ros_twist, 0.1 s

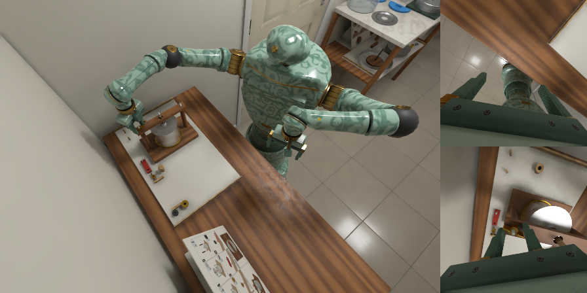R 596 -439 219, 0 0 -100, -99 -11 0, 38. L 400 139 213, -1 0 -100, 1 -100 0, 110. Base. Camera 886 148 1004, -42 -26 -87, -50 87 -2

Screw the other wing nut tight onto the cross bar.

right_twist: {linear: {x: 0.000, y: 0.005, z: 0.112}, angular: {x: 0.00, y: 0.00, z: 0.00}}
right_gripper: {position: 0.038}
left_twist: {linear: {x: 0.000, y: 0.000, z: 0.000}, angular: {x: 0.00, y: 0.00, z: 0.00}}
left_gripper: {position: 0.110}
cmd_vel: {linear: {x: 0.000, y: 0.000}, angular: {z: 0.00}}
